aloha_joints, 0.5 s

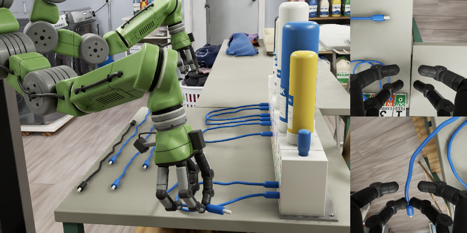R joints 29 24 33 54 143 117 43, 606 -475 73, 25 -9 -96, 35 94 1, 27, tips 18 -21 130, 18 21 130, -18 9 143, -18 -9 144. L joints 32 -20 80 62 60 -135 -67, 483 398 134, 30 0 -96, 0 100 0, 26, tips 18 21 131, 18 -21 130, -18 -16 146, -18 16 146. Torso joints 673. Base. Camera 709 -1188 463, -17 94 -29, 98 17 -4
[0.551, -0.357, 1.393, 1.084, 1.048, -2.361, -1.174, 0.21, 0.018, 0.021, 0.131, 0.018, -0.021, 0.130, -0.018, -0.016, 0.146, -0.018, 0.016, 0.146, 0.505, 0.412, 0.579, 0.941, 2.503, 2.041, 0.751, 0.21, 0.018, -0.021, 0.130, 0.018, 0.021, 0.130, -0.018, 0.009, 0.143, -0.018, -0.009, 0.144, 0.673, 0.000, 0.000, 0.000]

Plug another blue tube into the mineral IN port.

[0.551, -0.357, 1.393, 1.084, 1.047, -2.361, -1.173, 0.21, 0.018, 0.021, 0.131, 0.018, -0.021, 0.130, -0.018, -0.016, 0.146, -0.018, 0.017, 0.146, 0.447, 0.346, 0.617, 0.978, 2.543, 2.061, 0.537, 0.21, 0.018, -0.021, 0.131, 0.018, 0.021, 0.131, -0.018, -0.010, 0.132, -0.018, 0.005, 0.137, 0.673, 0.000, 0.000, 0.000]
